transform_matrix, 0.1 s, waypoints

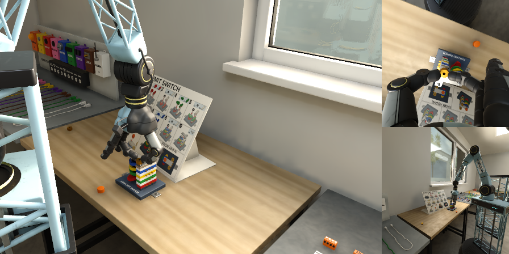R 229 -374 119, 0 0 -100, 78 63 0, 14, tips 0 -22 158, 30 106 172, 0 15 160, -30 101 173. Camera -610 -166 636, 83 -37 -43, -39 -92 3
matrix: -0.630 0.776 0.000 0.229 0.776 0.630 -0.005 -0.374 -0.004 -0.003 -1.000 0.119; gripper: 0.014; thumb: 0.000 -0.022 0.158; index: 0.030 0.106 0.172; middle: 0.000 0.015 0.160; ring: -0.030 0.101 0.173

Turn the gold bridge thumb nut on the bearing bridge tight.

matrix: 0.163 0.987 0.001 0.230 0.987 -0.163 0.003 -0.374 0.004 0.001 -1.000 0.117; gripper: 0.000; thumb: 0.000 -0.013 0.154; index: 0.030 0.109 0.170; middle: 0.000 0.003 0.154; ring: -0.030 0.096 0.175
